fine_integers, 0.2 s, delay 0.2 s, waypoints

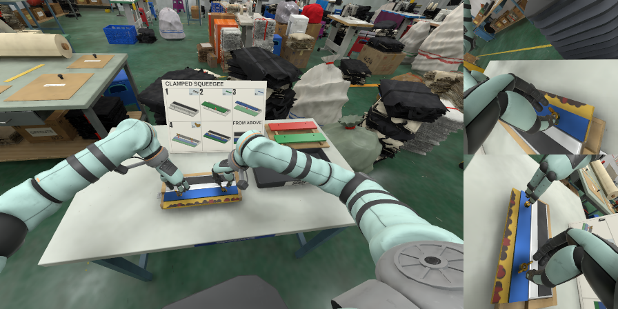R 436 -124 88, -9 -9 -99, 70 70 -12, 17, tips 13 25 105, 17 54 106, 3 54 105. L 459 29 90, 8 7 -99, 66 74 11, 17, tips 13 -25 104, 17 -54 106, 3 -54 105. Base. Camera 142 -29 564, 63 -25 -73, -32 -95 4
43630,-12416,8837,-11829,-28552,1737,1696,1254,2477,10467,1736,5447,10566,345,5420,10492,45909,2876,8981,10964,28905,1516,1700,1310,-2457,10416,1744,-5418,10558,319,-5416,10508,0,0,0

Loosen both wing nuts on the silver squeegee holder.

43474,-12444,8877,-18392,-24618,1491,1691,1258,2457,10465,1736,5442,10567,344,5359,10500,46030,2975,8935,17735,25064,1412,1664,1296,-2449,10415,1744,-5432,10561,320,-5422,10505,2,-72,11
